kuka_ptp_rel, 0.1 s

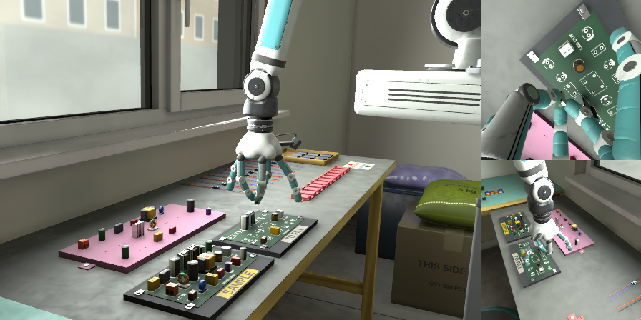R joints -21 42 124 0 14 -83, 436 147 59, 0 0 -100, -23 97 0, 8, tips 0 -12 146, 90 -29 145, 7 9 146, -7 9 146, -89 -29 145. Torso joints 762. Camera -272 999 348, 66 -73 -18, -74 -67 3

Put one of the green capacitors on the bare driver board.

PTP_REL {A1 0.30, A2 1.43, A3 -0.36, A4 1.77, A5 -1.17, A6 -3.11}
GRIP(0.0)
